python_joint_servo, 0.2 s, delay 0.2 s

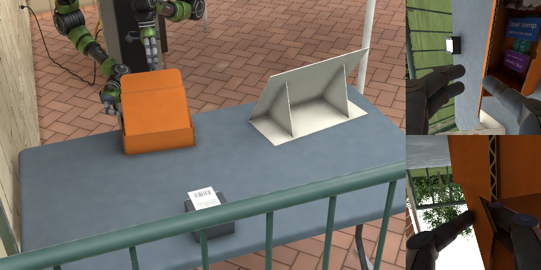R joints -32 -15 86 -95 -59 15, 522 -112 860, 97 22 -13, -22 98 0, 0, tips 0 -5 143, 12 8 147, -12 10 145. L joints -43 -12 132 -12 -105 35, 433 27 996, 85 -4 -53, -53 3 -85, 20, tips 0 20 145, 12 -18 147, -12 -18 146. Torso joints 668. Base. Camera 2191 -147 1876, -81 16 -57, 23 97 -5
right.servo_j([-0.553, -0.268, 1.497, -1.662, -1.034, 0.256])
right.gripper.move(0.000)
right.move_thumb(0.000, -0.005, 0.143)
right.move_index(0.012, 0.008, 0.147)
right.move_middle(-0.012, 0.010, 0.145)
left.servo_j([-0.745, -0.213, 2.306, -0.206, -1.841, 0.612])
left.gripper.move(0.020)
left.move_thumb(0.000, 0.020, 0.145)
left.move_index(0.012, -0.018, 0.147)
left.move_middle(-0.012, -0.018, 0.146)
torso.move(0.668)
base.move(0.000, 0.000, 0.000)

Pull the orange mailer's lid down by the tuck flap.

right.servo_j([-0.550, -0.266, 1.495, -1.652, -1.027, 0.240])
right.move_thumb(0.000, 0.005, 0.139)
right.move_index(0.012, -0.017, 0.131)
right.move_middle(-0.012, 0.005, 0.143)
left.servo_j([-0.700, -0.231, 2.261, -0.189, -1.770, 0.578])
left.gripper.move(0.015)
left.move_thumb(0.000, 0.017, 0.145)
left.move_index(0.012, -0.016, 0.147)
left.move_middle(-0.012, -0.016, 0.146)
